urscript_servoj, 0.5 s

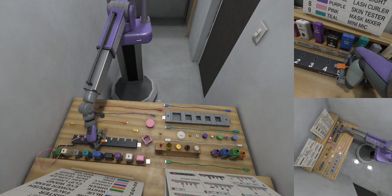R joints 18 75 245 31 -39 -10, 850 -166 25, 13 39 -91, 95 -31 0, 4, tips 18 31 104, 18 65 105, 6 35 83, -8 31 75, -18 32 67. Torso joints 692. Base. Camera 1134 92 891, -55 4 -83, 9 100 -2
servoj([0.3224, 1.3052, 0.245, 0.5444, -0.6879, -0.1785])
rq_move(244)
set_thumb([0.018, 0.031, 0.104])
set_index([0.018, 0.065, 0.105])
set_middle([0.006, 0.035, 0.083])
set_ring([-0.008, 0.031, 0.075])
set_little([-0.018, 0.032, 0.067])
set_torso([0.692])
set_base([0.000, 0.000, 0.0000])

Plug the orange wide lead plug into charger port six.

servoj([0.3500, 1.3137, 0.270, 0.6774, -0.8290, -0.4469])
rq_move(239)
set_thumb([0.017, 0.029, 0.105])
set_index([0.017, 0.065, 0.105])
set_ring([-0.008, 0.030, 0.074])
set_little([-0.018, 0.032, 0.068])
set_base([0.000, 0.000, 0.0001])
